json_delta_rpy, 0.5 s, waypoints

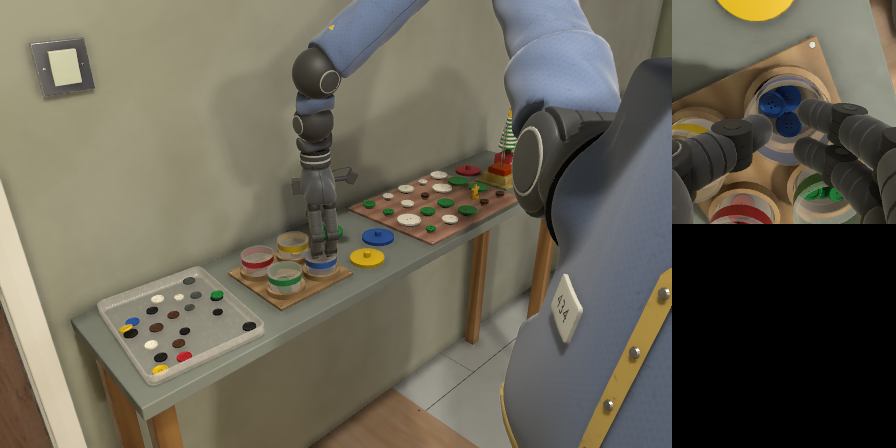R 394 -632 73, 0 0 -100, -20 98 0, 16, tips 0 -20 177, 15 19 178, -15 18 178. Base. Camera 387 376 612, -2 -90 -44, -100 4 -3

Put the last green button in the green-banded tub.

{"arm": {"position": {"x": 51.5, "y": 20.7, "z": 21.3}, "grip": 0.11, "thumb": {"thumb_x": 0.0, "thumb_y": -0.2, "thumb_z": 0.0}, "index": {"index_x": 0.0, "index_y": 0.2, "index_z": 0.1}, "middle": {"middle_x": 0.0, "middle_y": 0.3, "middle_z": 0.0}}, "base": {"forward": 0.1, "left": 0.0, "turn_left": 0.0}}
